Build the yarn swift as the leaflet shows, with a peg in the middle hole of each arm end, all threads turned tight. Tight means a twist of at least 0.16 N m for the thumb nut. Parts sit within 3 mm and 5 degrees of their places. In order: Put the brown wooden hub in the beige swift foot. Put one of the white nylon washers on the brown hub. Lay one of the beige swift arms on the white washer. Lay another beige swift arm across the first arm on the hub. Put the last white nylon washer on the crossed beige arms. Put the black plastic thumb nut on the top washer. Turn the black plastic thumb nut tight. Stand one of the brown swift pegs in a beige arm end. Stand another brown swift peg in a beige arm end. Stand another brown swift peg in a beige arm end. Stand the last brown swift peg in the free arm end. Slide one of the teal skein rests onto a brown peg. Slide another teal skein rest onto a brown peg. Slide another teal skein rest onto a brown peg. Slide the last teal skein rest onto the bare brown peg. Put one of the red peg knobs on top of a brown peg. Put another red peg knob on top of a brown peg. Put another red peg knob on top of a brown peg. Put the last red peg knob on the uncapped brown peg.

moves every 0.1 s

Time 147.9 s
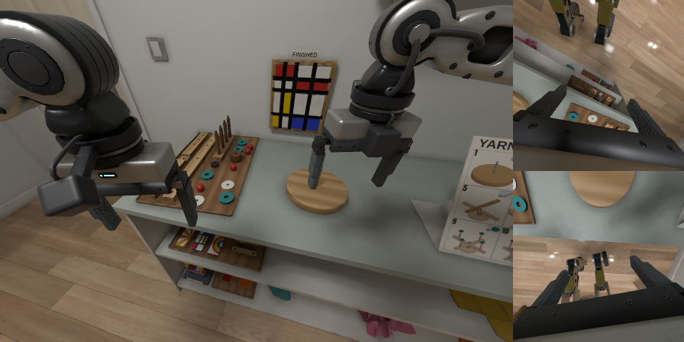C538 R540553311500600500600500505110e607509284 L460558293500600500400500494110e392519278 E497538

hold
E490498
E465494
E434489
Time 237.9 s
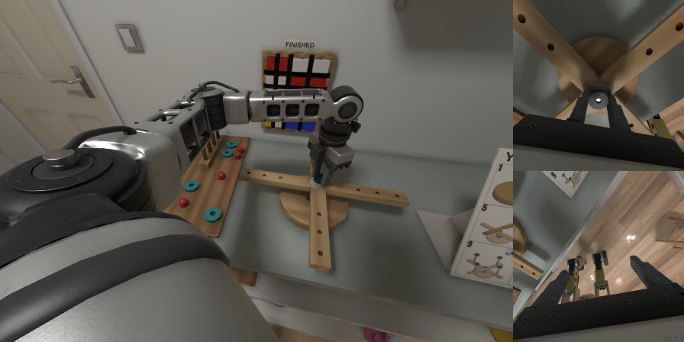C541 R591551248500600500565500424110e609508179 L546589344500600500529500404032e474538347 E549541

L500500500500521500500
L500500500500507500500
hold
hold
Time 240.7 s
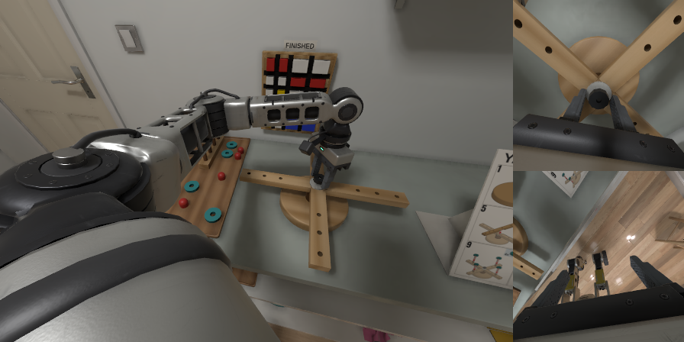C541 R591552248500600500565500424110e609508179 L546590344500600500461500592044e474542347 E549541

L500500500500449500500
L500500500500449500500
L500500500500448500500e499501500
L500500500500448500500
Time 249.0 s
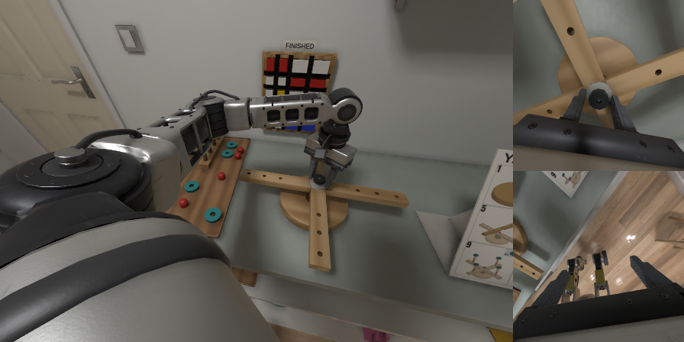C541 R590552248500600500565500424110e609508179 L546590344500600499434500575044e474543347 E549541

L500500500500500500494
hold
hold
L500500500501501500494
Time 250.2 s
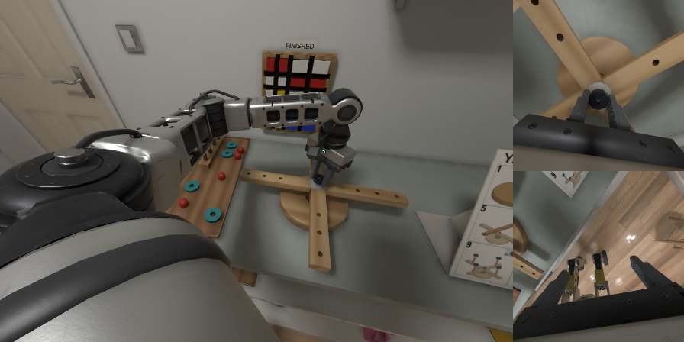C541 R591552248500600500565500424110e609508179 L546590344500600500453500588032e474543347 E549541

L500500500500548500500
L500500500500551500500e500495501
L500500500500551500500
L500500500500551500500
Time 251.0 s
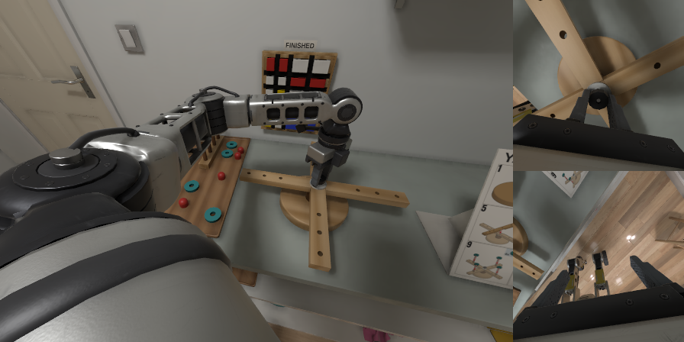C541 R591552248500600500565500424110e609508179 L546590344500600500587500549032e474541347 E549541

L500500500500551500500
L500500500500551500500
L500500500500551500500
L500500500500545500500
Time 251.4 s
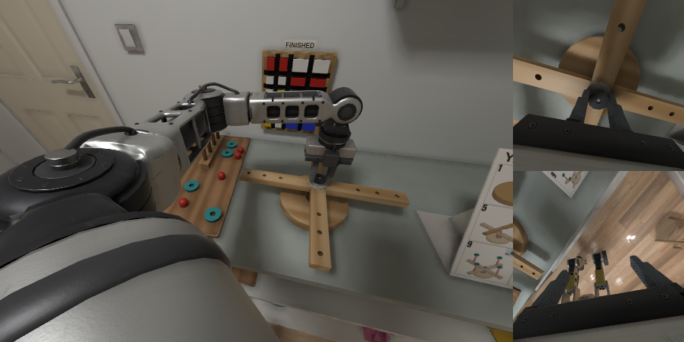C541 R591551248500600500565500424110e609508179 L546590344500600500597500475032e474539347 E549541

L500500500500537500500
L500500500500523500500
hold
hold
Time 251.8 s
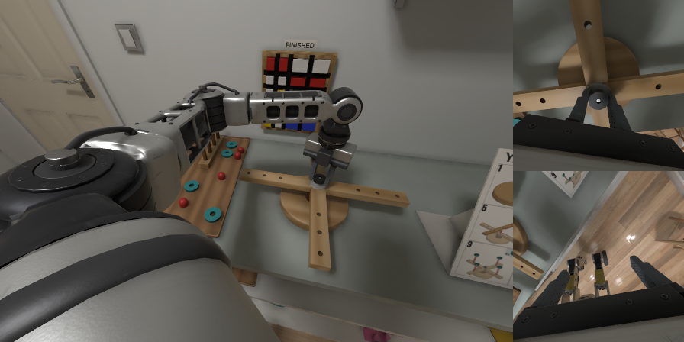C541 R591552248500600500565500424110e609508179 L546590344500600500583500444033e474539347 E549541

hold
L500500500500501500515
hold
hold
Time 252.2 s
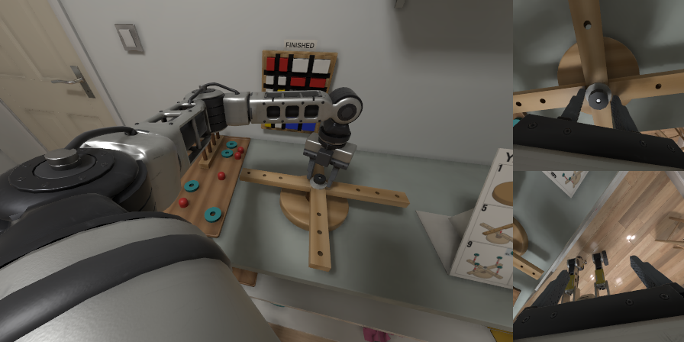C541 R591552248500600500565500424110e609508179 L546590344500600500582500443047e474539347 E549541

hold
L500497500
L500490500
L500483500
L500476500
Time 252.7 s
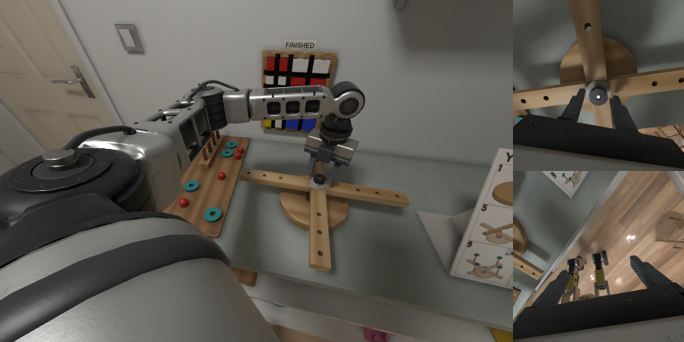C541 R591552248500600500565500424110e609508179 L546586344500600500582500443047e474538347 E549541

L497475502
L492481504501499500500e493490501
L481486510501497499500e480490502
L468489516501495499500
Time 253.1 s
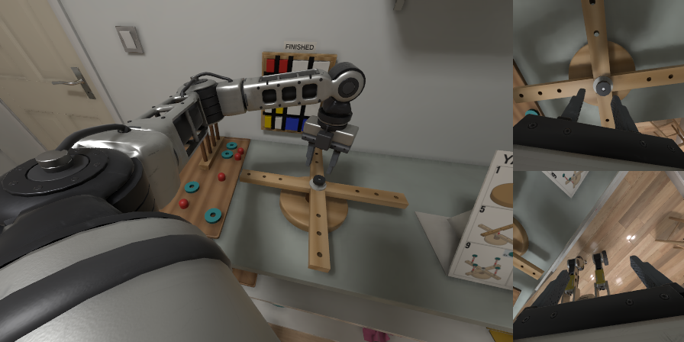C541 R589554247500600500564500424110e607511178 L541580345501600501583500444047e469536347 E549541

L459491521502493499500
L455492524502493499500
L453494524502492499500
L453495524502492499500
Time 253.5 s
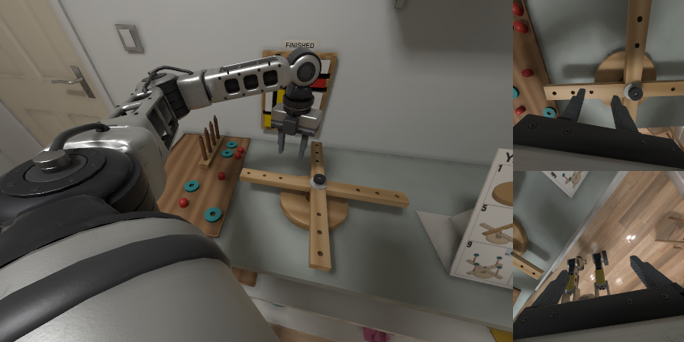C541 R591552248500600500565500424110e609508179 L523574356502600504589500454047e451532346 E549541

L453495524502492499494
L453495524503492500500
L453495525503492500494
L452496525502492499500
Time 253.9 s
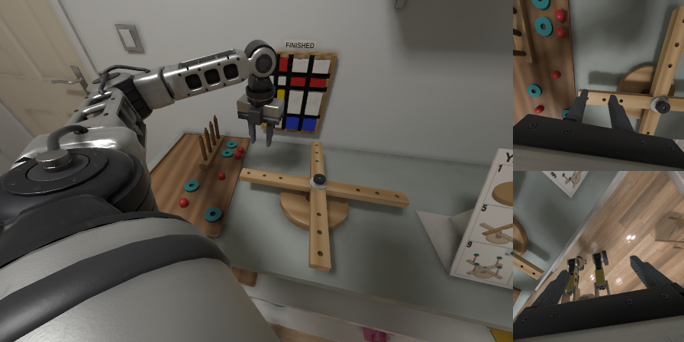C541 R591552248500600500565500424110e609508179 L502571367503600508594500465038e433530340 E549541

L452497525502492499496
L453497524503492500500
L453497524503492500500
L452498525503492500500
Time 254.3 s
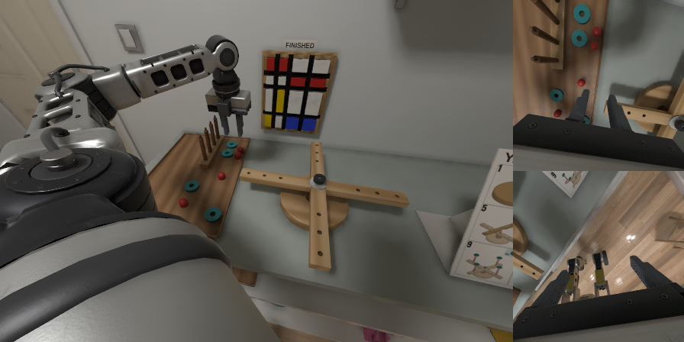C541 R591552248500600500565500424110e609508179 L481570378503599512597500477034e420529332 E549541

L452500525503493500500
L452502524503493500500
L455505523502493500500
L460509521501495500500e491501491
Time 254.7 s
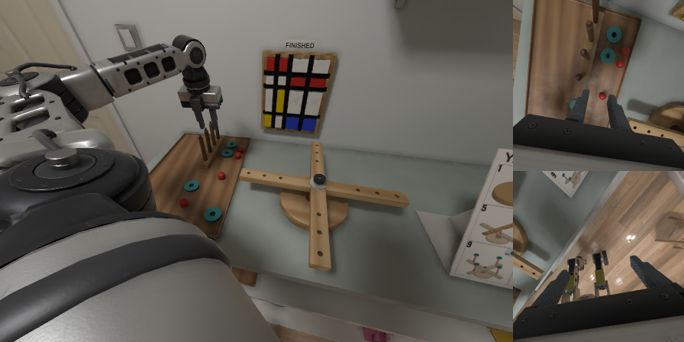C541 R591552248500600500565500424110e609508179 L462570388502599516599500487034e413527325 E549541

L470512516501498500500e494501494
L482512509501499500500e496500496
L492509504e498500498
hold
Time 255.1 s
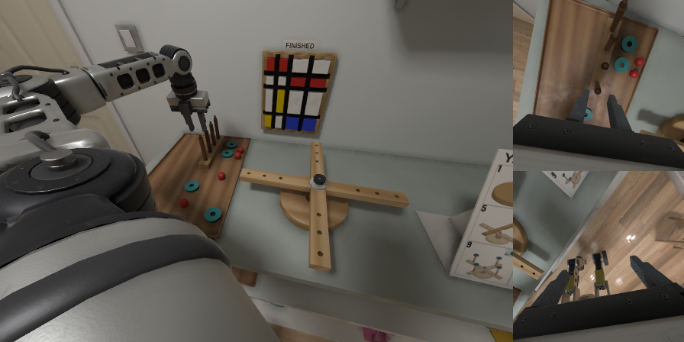C541 R591552248500600500565500424110e609508179 L450576394502598517600500490034e411527324 E549541

hold
hold
L501506499
L501512500
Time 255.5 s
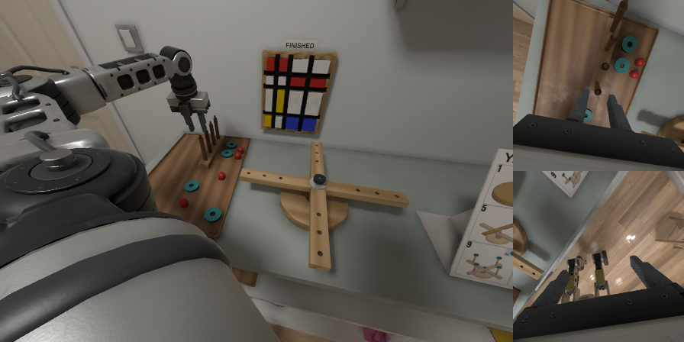C541 R591552248500600500565500424110e609508179 L451577394502598517600500490034e411527323 E549541

L500518500
L500523500
L500524500
L500521500
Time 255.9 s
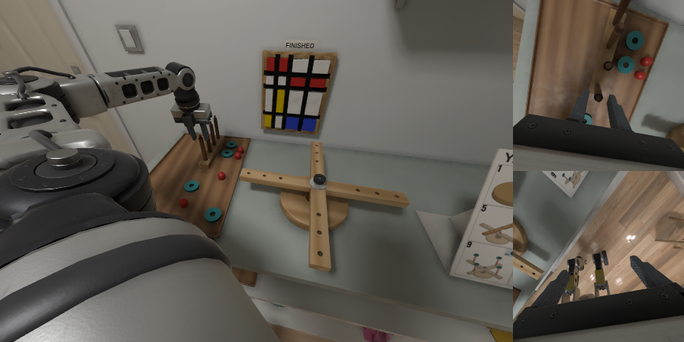C541 R591552248500600500565500424110e609508179 L451586394501599517600500490034e411527324 E549541

L500516500
L500512500
L500507500
L500504500
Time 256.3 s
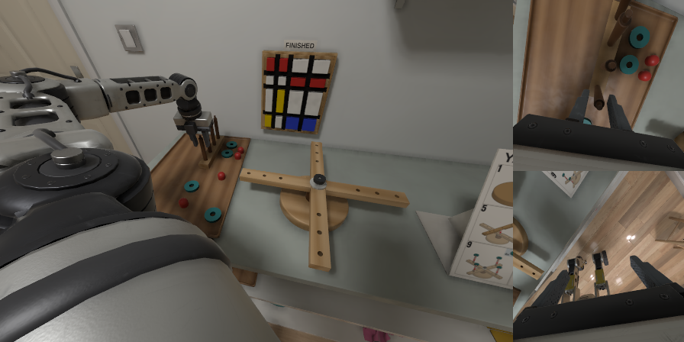C541 R591552248500600500565500424110e609508179 L451592394502598517600500490034e411527324 E549541

hold
hold
L501499500500500500466
hold
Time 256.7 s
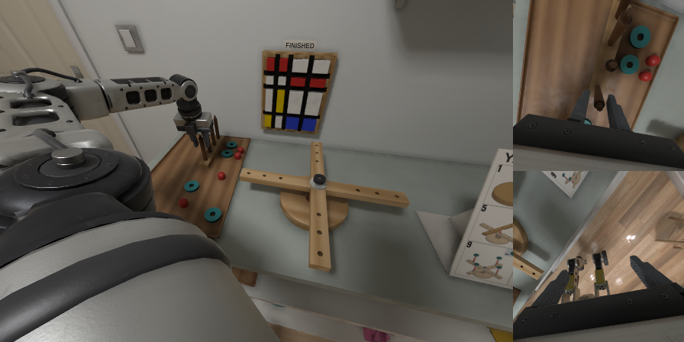C541 R591552248500600500565500424110e609508179 L451592394502598517600500490016e411527324 E549541

L500500500
hold
L500499500
L500494500
L500487500
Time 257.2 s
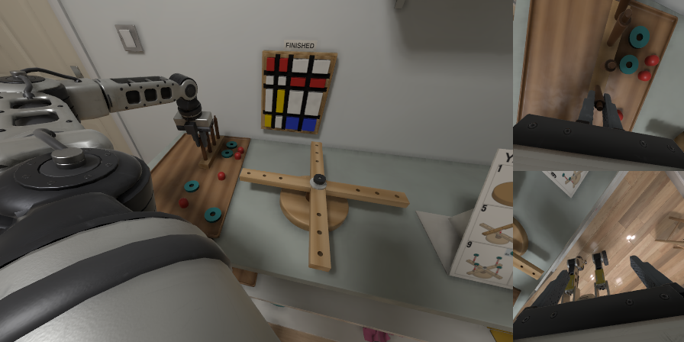C541 R591552248500600500565500424110e609508179 L451591394502598517600500490015e411527324 E549541

L500480500
L502476499
L513476497500501500500
L525477495500502500500
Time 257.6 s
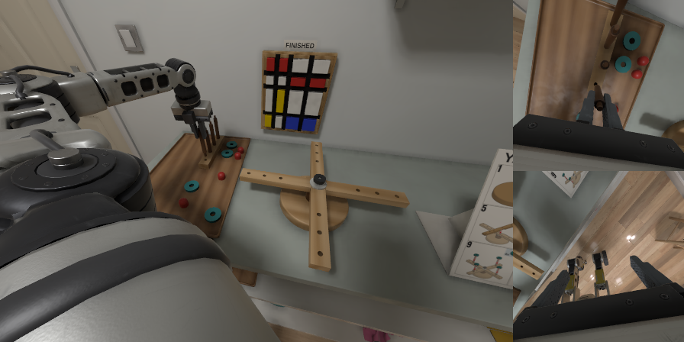C541 R590552248500600500565500424110e609508179 L453581393502598518599500490015e411527324 E549541

L538481493500504500500
L547485492500506500500
L551488491500508500500
L552491490500508500500
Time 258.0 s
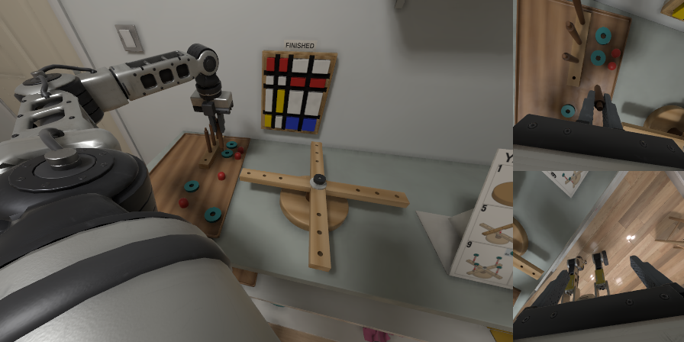C541 R591552248500600500565500424110e609508179 L472574390503598517598500481015e418529331 E549541

L552493490500508500500
L552494490500508500500
L552495488500508500500e531501519
L552495487500508500500e532499518
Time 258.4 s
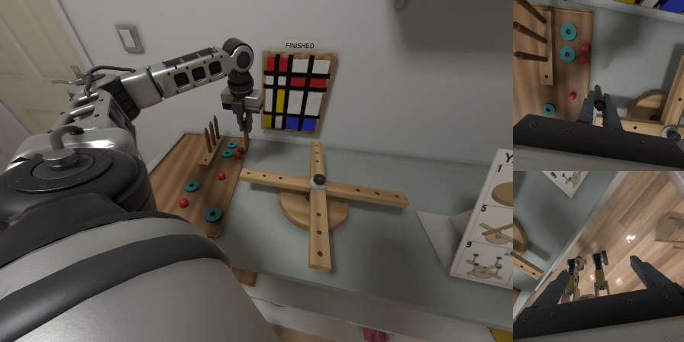C541 R591552248500600500565500424110e609508179 L495571384505598517595501469015e431530339 E549541

L551495485500508499500e534500516
L550495483500508499500e535502514
L549494481500508500500e536499513
L549494480500508500500
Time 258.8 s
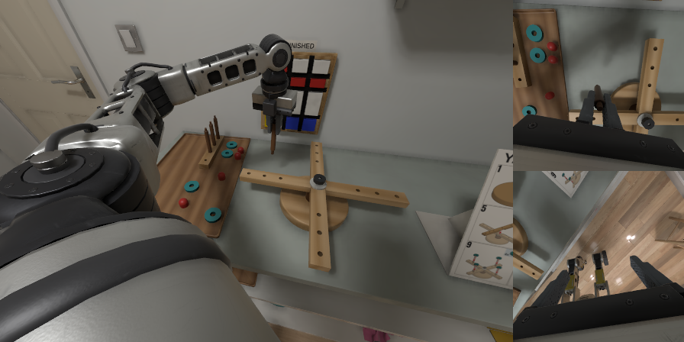C541 R590552248500600500565500424110e609508179 L518569377507598516591500458015e447530346 E549541

L548494478500508500500
L547495476500508500500
L546495474500508499500
L545494471500508499500
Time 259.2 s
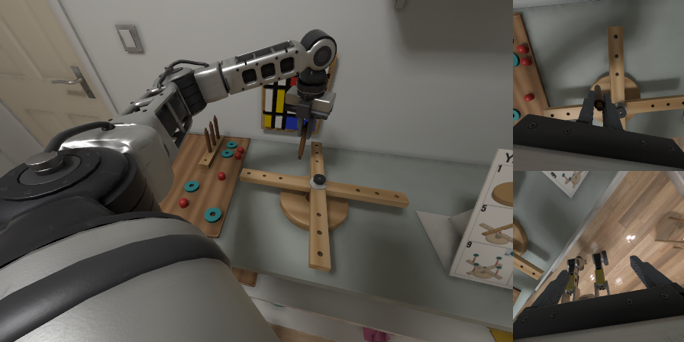C541 R591552248500600500565500424110e609508179 L539567366509598515585500447015e464530348 E549541

L544494470500508500500
L543495469500508500500e539494496
L542496468500508500500
L542496467500508499500
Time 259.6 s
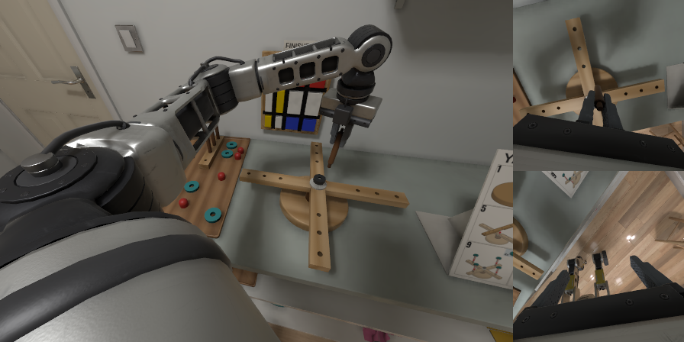C541 R590552248500600500565500424110e609508179 L558564352511598514578501437015e482528346 E549541

L542497467500508499500
L542498468500507500500
L539502470500505500500
L534506473500503499500
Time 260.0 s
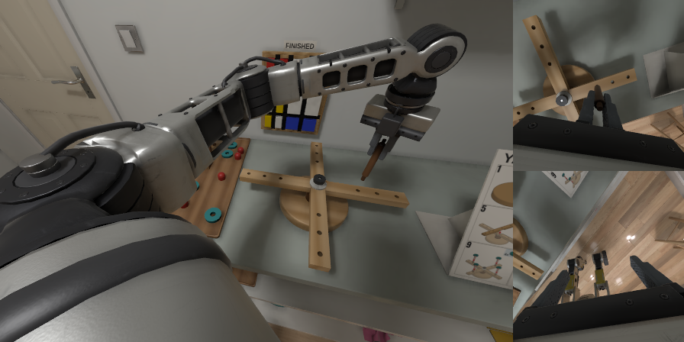C541 R591552248500600500565500424110e609508179 L576564338512598513571501429015e500527340 E549541

L523509482
L511509491
L504506497500500500500
hold
